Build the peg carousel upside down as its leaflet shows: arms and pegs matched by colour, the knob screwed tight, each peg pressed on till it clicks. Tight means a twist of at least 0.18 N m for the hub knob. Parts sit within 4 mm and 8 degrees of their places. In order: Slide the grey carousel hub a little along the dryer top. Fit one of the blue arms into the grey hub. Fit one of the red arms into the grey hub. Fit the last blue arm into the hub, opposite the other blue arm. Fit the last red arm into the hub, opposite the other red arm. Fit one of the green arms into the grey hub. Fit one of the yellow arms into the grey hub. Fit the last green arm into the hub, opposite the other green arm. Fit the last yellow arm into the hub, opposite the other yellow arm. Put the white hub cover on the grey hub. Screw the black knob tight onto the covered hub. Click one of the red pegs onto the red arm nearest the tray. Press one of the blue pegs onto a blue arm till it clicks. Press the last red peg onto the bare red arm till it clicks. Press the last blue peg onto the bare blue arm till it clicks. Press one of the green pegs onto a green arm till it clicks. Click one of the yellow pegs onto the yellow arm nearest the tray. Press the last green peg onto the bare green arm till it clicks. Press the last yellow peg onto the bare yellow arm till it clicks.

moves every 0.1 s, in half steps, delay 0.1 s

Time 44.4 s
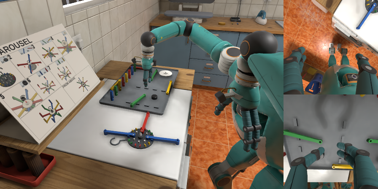C533 R508630488498600501523499597032t500475645i512524646m488524647e569570531 L566597356501600500475500597126t500575645i512426647m488426647e581570290

R482496613
R482494615
R484494616500500500500
R484496616499500502500
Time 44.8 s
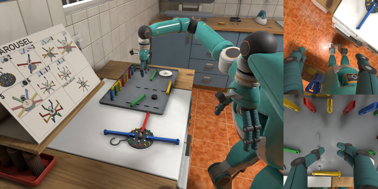C533 R505628514497600502524499597032t500475645i512524646m488524647e577568534 L566597356501600500475500597126t500575645i512426647m488426647e581570290

R482496615
R482496613
R483496610500500500500
R484498599
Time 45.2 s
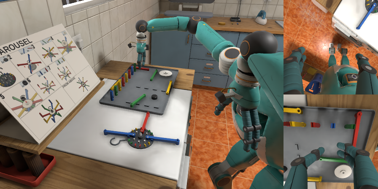C533 R501627540496600501524500597032t500475645i512524646m488524647e577568534 L566597356501600500475500597126t500575645i512426647m488426647e581570290

R486502585499500502500
R489510561
R493516540
R496512520
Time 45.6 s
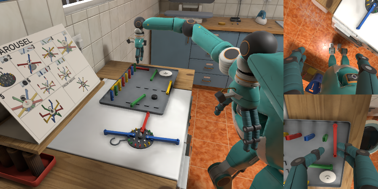C533 R498627559495600500524501597032t500475645i512524646m488524647e570572532 L566597356501600500475501597126t500575645i512426647m488426647e581570290

hold
hold
hold
hold
